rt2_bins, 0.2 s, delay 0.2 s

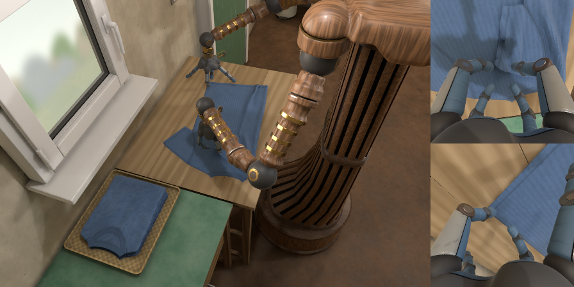R 678 -288 831, 0 0 -100, -10 100 0, 45, tips 0 -33 179, 146 0 157, 0 32 179, -143 0 161. L 489 194 856, -7 -9 -99, -80 -59 12, 60, tips 0 40 179, 40 0 179, 0 -40 179, -40 0 179. Base. Camera 98 1173 2135, 24 -59 -77, -95 -31 -6

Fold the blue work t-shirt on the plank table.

0 130 129 127 128 128 128 196 128 128 128 128 128 128 128 128 128 129 128 129 127 128 128 130 125 119 177 128 128 128 128 128 128 128 128 128 128 128 128 128 128 128
